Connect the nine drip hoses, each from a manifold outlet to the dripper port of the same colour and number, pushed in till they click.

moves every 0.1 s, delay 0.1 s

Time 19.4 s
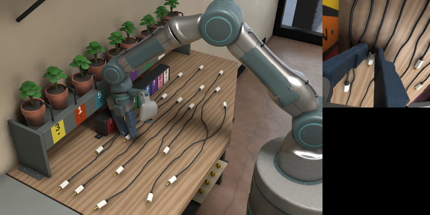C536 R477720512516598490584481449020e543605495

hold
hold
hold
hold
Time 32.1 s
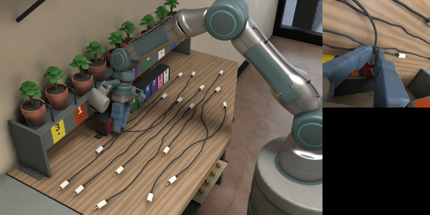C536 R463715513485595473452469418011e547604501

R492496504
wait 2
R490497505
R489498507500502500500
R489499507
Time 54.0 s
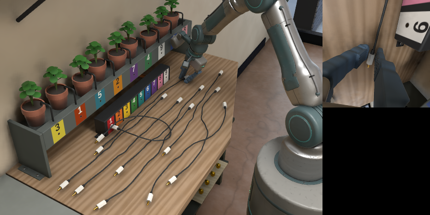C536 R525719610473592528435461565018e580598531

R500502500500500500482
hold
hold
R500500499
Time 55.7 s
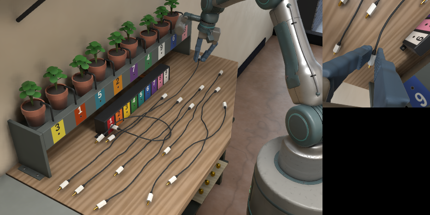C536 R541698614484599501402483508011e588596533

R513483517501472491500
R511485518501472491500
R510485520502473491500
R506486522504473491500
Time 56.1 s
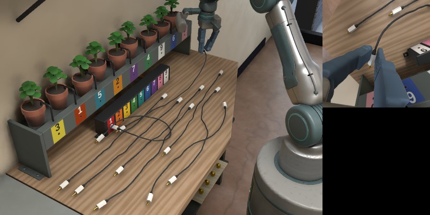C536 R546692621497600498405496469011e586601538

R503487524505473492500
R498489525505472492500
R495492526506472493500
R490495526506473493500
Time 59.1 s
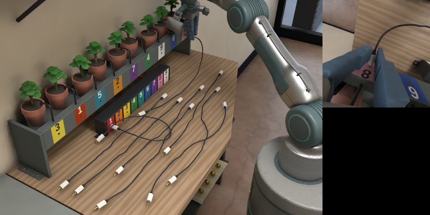C536 R535689646512598517450521416011e573624552

R486498507502499503500
R486498507
hold
hold
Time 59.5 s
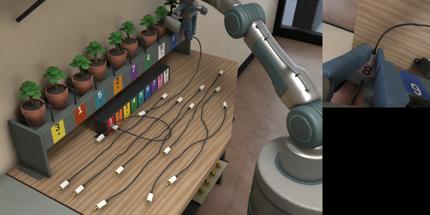C536 R534689647511598516450520416011e571630554

hold
R495498502502499501500
R500498499501500500510
R500498498501500500509
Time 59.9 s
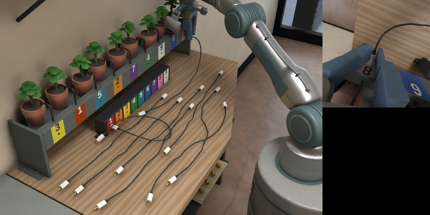C536 R534689647511598517450520416011e571629554

hold
hold
hold
hold
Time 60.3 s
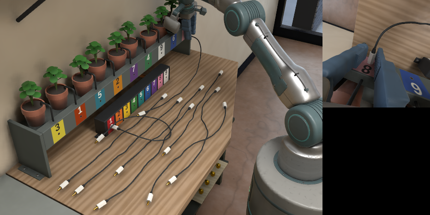C536 R533689647511598517450521416020e571627553

hold
hold
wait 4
R502498498
hold
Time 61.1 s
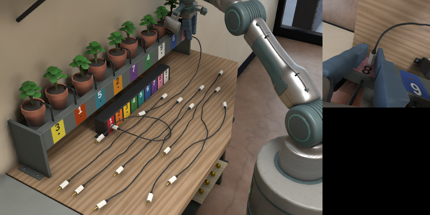C536 R533689647511598517450521416020e572626552

hold
hold
R502491494
R503484489500499500500
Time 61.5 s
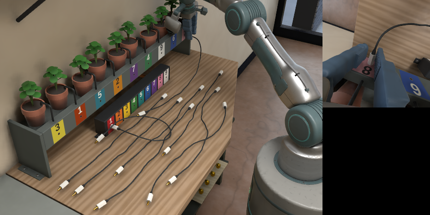C536 R534689647511598517450521416020e572626552

R502478480500496499500
R499479471500492498500
R491482457500486497500
R484486445500483497500
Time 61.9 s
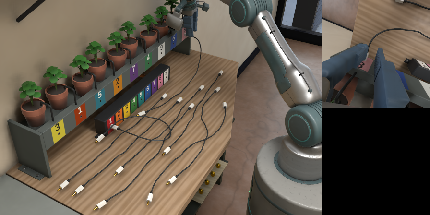C536 R534682639512598518457522412020e574616546

R477493438500482496500
R474498438500482496500
R472502439500483497500
R472503440500484497500
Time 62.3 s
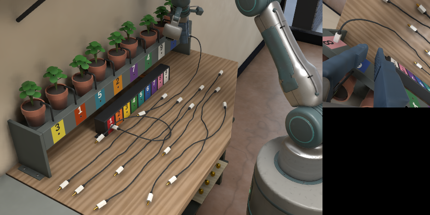C536 R524680615512597522482524405020e574599529

R471504440501485497500
R470506440501485497500
R469507441500485498500
R469507442500485498500
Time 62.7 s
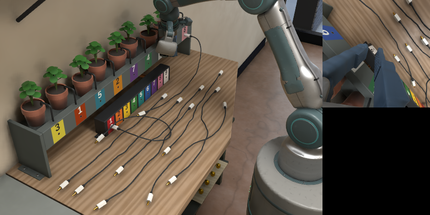C536 R512683591511596527504526404020e572592515

R469508442501485498500
R469508441501485498500
R469509442501485498500
R468509443501485498500
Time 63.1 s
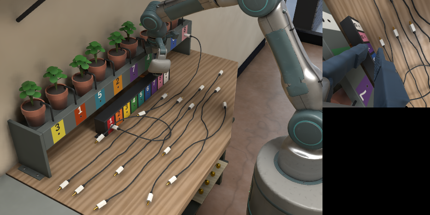C536 R500686568508595530525528407020e569588503

R468510443501485498500
R468511443501485499500
R468512444502485499500
R467512444502485499500
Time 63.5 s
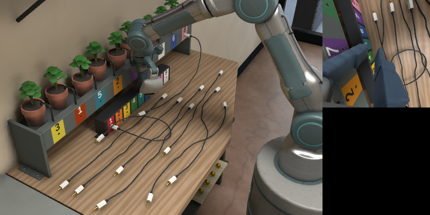C536 R486691545504594534544529415020e564588494

R466513445502484499500
R466514445502484499500
R466515447502483499500
R465517448502483499500
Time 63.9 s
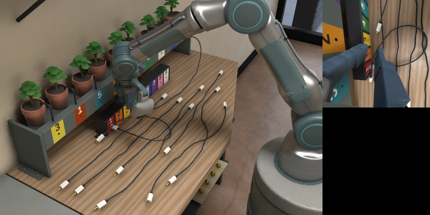C536 R472697523498592538562531428020e557591485

R464520453503482499500
R464523460503481500500
R471523476502484500500
R481520491501490501500
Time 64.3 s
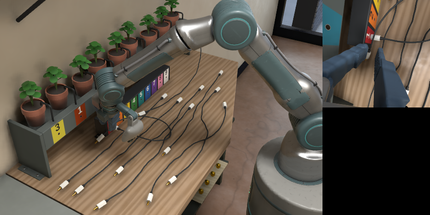C536 R458706504490591541579532448020e548598476

R490512501500495501500
R497504501500498501500
hold
hold
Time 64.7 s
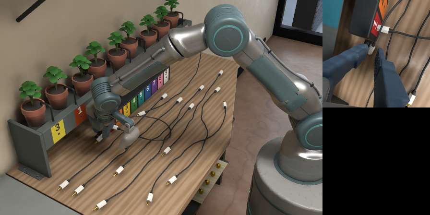C536 R454710503487590541582533453020e543602475

R502498501
hold
hold
R502498502
R502498503
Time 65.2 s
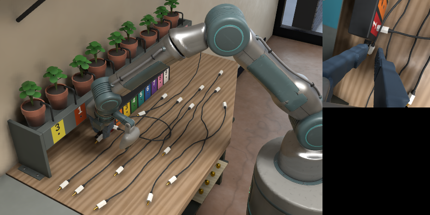C536 R454710504487590541582533453020e543602475

hold
R501499501
hold
hold
R499505504501500499500
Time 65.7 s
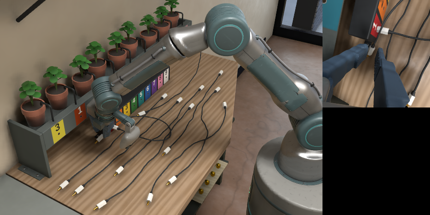C536 R454710504487590541582533453020e543602476

R497511507502501498500
R496514508
R498511507
R500508506
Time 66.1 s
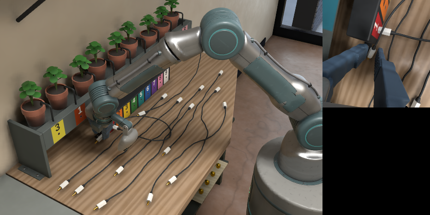C536 R452714506489590542582532453020e540605476

R501507504
R501505502
R501503502500500500480
R501501502
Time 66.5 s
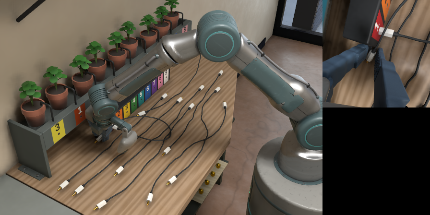C536 R452718508489590542582533453020e539607477

hold
hold
hold
hold
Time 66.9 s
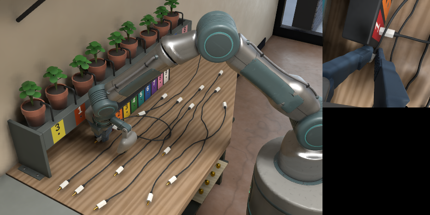C536 R452718508489590543582533453009e538607477

R503492496498500499500
R505485491495500498500
R506476481490500495500
R509475473485500493500
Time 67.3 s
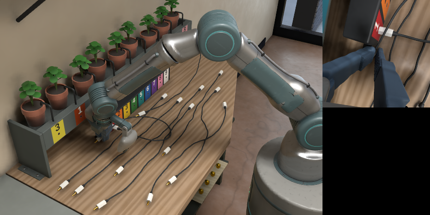C536 R453716507490591540583530452000e540606477

R507482474485500493500
R505492486491500496500
hold
hold
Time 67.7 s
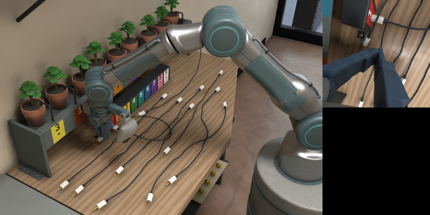C536 R455709498498597524585515449000e541604478

hold
R499499507505500503522
R497501514509500506500
R496501517512500508500
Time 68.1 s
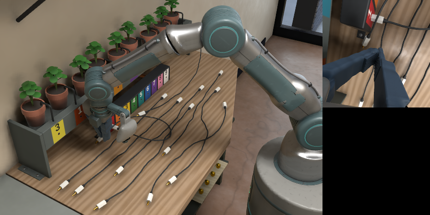C536 R455709499497597526584516449000e542604478

R496501516511500507500
R497499510508500505500
R499499504
hold
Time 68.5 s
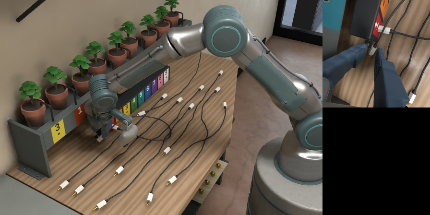C536 R453710505488591539582531452022e542603476

hold
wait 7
R501505501499500500500
R501512503499500499500
R501515505
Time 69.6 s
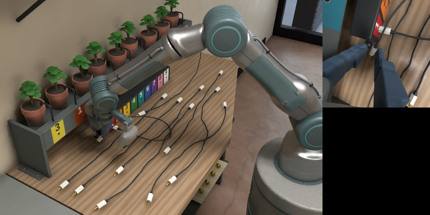C536 R453710505488591540582532452022e542603476

R500512505
R500508505
R500507504500500500492
R501505503
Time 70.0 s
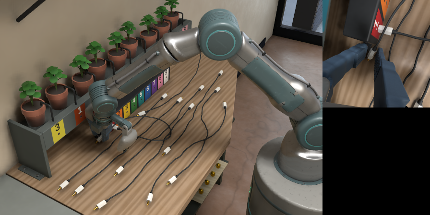C536 R452717507489591539582530452022e539606477

R501503502
hold
hold
R504499499499500499500
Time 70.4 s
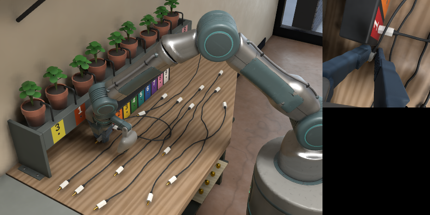C536 R452719507489591539582530452014e539607478

R507498496497500498500
R511499494493500495500
R513500492490500493500
R516501490488500491500
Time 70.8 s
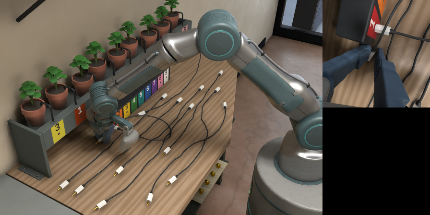C536 R454718506492593535583526451014e539607478

R517500488487501490500
R518501487486501489500
R518501488486501489500
R517500489487501490500
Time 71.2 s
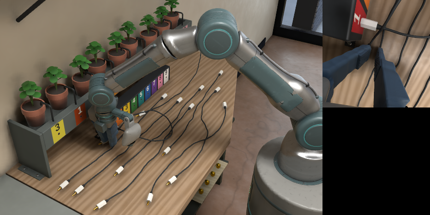C536 R460719501505598519585506448014e539608481

R514499490489502492500
R509499494493502495500
hold
hold
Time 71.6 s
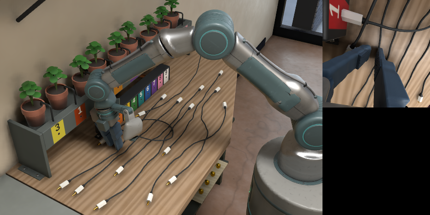C536 R465720498516599504584488447014e537609484

hold
hold
hold
hold
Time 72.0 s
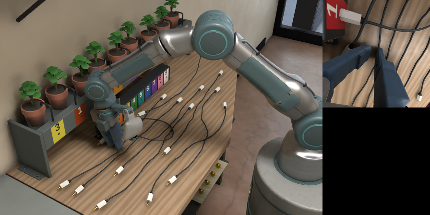C536 R466720498517599503584488446014e537610484

hold
hold
hold
R503492499500504502500
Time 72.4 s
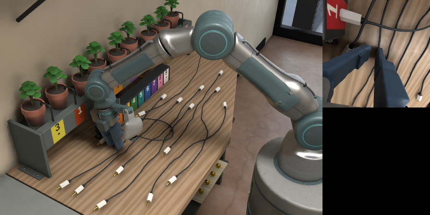C536 R466720498517599503584488446014e537610484

R505485497499510505500
R509479494498518508500
R511478493498524511486
R510480492499528513500
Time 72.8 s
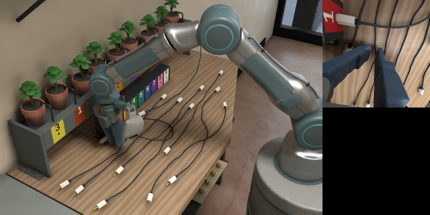C536 R467715496511599501577492436014e542604484

R508482493501529513500
R505485495502528513500
R502487497503528513500
R499489500504528512500
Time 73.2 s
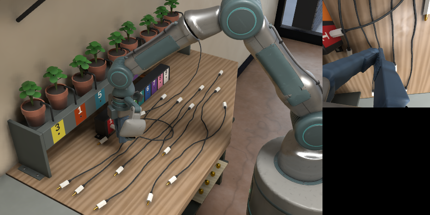C536 R470709494495600500551502414000e554593482

R495491502505527512500
R490493506507527512500
R486496509508527511500
R480499513509527510500
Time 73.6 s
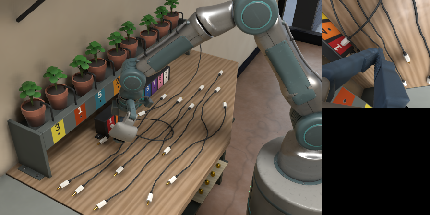C536 R468705494480597510514513402000e560589479

R474502517509525509500
R466507521508520506500
R461511524506515504500
R465514522504508502500
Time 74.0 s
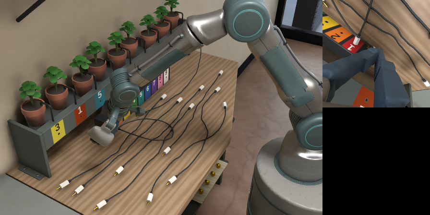C536 R457706500475591532473525407000e552594476

R476513516
R488507508
R497501503
R501498501500500501500
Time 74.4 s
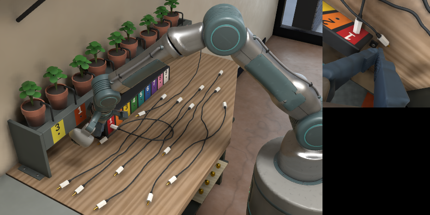C536 R446712507476590537466528410000e542603478

hold
hold
R502505501
R503510502
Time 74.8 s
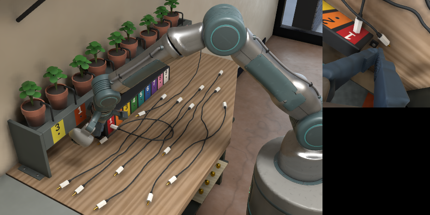C536 R446711507476590537466528410000e542603478

R503513502
R503511500
R506507496
R511504492
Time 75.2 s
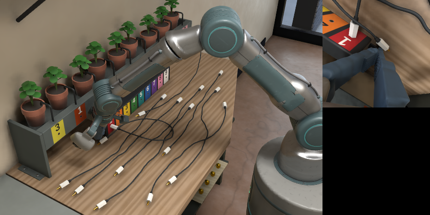C536 R446716508476590537466528410000e541605479

R514500490
R515499490
R514499490
R514499490
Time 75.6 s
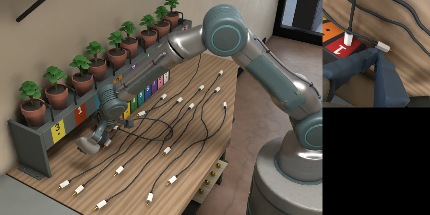C536 R451718504476590537466528410000e543603477

R514499490
R514497492
R508492496
R502488500
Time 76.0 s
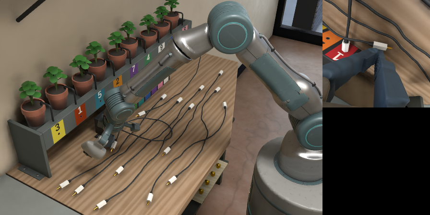C536 R456718500475590537466528410000e546600475

R499491501
hold
hold
hold
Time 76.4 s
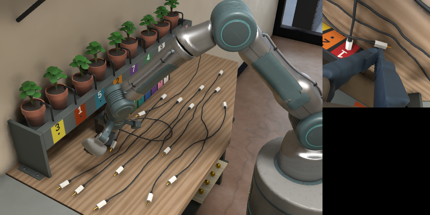C536 R456715500476590537466527410000e547599475

R506493497499497499500
R512487493497493498500
R517484489494488496500
R518486488492483493524
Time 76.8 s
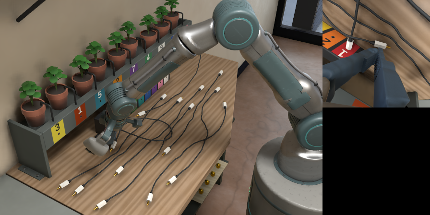C536 R458713498475591534471527408000e550596475

R515489489491479490500
R513490490491478488500
R511493492492477487500
R509493494493477487500
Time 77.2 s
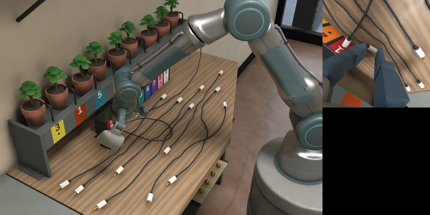C536 R464709494479596520495519402024e555592477

R506495496494476487500
R504495498495476487500
R502497500497476486500
R500497502498476486500
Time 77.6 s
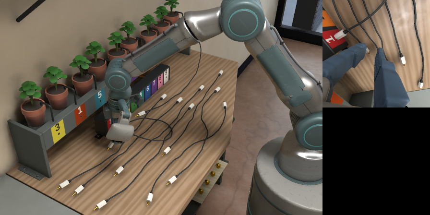C536 R466707492494600506533507406024e552595480

R498498504500475486500
R497499506501475486500
R496500507502474486500
R495501508503474486500
